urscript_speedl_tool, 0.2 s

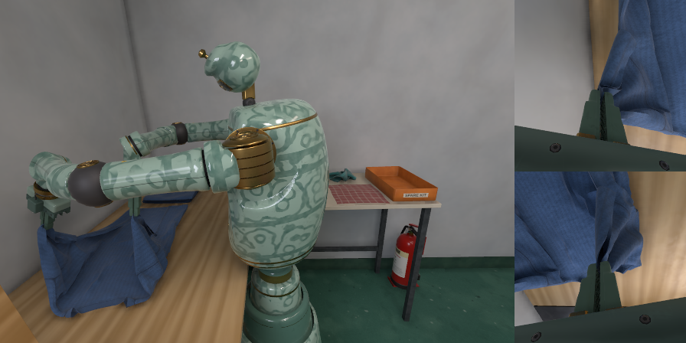R -404 344 697, -14 98 -13, 99 15 5, 3. L -661 357 661, -44 89 12, 83 46 -31, 4. Base. Camera 1357, -1 31 95, 100 4 0

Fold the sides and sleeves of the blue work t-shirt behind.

speedl(in_tool([-0.004, -0.136, 0.116, 0.19, -0.07, -0.13]), a=5) # right
rq_move(242) # right
speedl(in_tool([0.000, 0.000, 0.000, 0.00, 0.00, 0.00]), a=5) # left
rq_move(243) # left
set_base([0.000, 0.000, 0.00])
